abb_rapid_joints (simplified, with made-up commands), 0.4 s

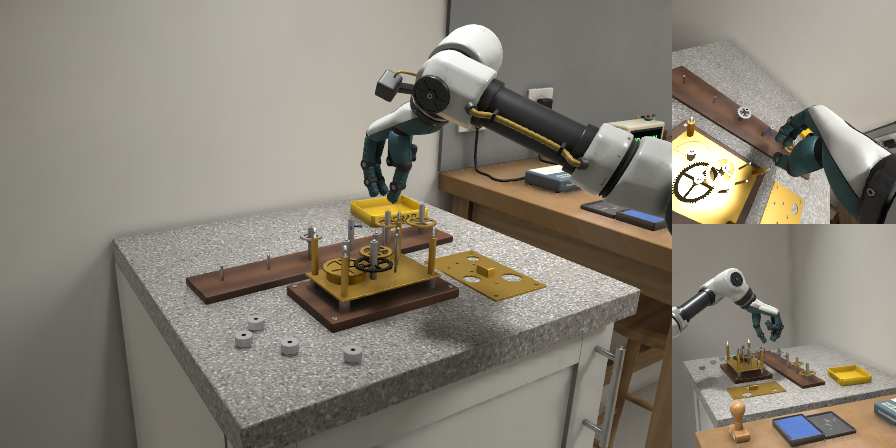R joints 18 30 94 11 -75 28, 531 -456 995, 8 -4 -100, 89 -45 9, 15, tips 15 32 124, 24 62 126, 6 61 125, -10 41 66, -22 39 59. Torso joints 440. Base. Camera 198 306 1227, 45 -83 -32, -88 -48 0
MoveAbsJ [18.5,30.4,94.5,11.3,-74.6,27.8], v10, fine, tool0;
g_MoveTo 14.7;
Set_thumb [14.6,31.8,124.3];
Set_index [23.8,61.8,125.6];
Set_middle [6.2,61.3,125.0];
Set_ring [-10.0,40.5,65.6];
Set_little [-21.7,38.9,59.1];
Set_torso [439.7];
Set_base [0.0,0.0,0.0];

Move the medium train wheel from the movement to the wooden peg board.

MoveAbsJ [13.3,23.8,106.1,7.3,-79.4,25.1], v200, fine, tool0;
g_MoveTo 15.2;
Set_thumb [14.6,31.6,124.4];
Set_index [23.9,61.4,125.7];
Set_middle [6.2,60.7,125.0];
Set_ring [-10.0,40.5,65.5];
Set_little [-21.5,39.0,59.1];
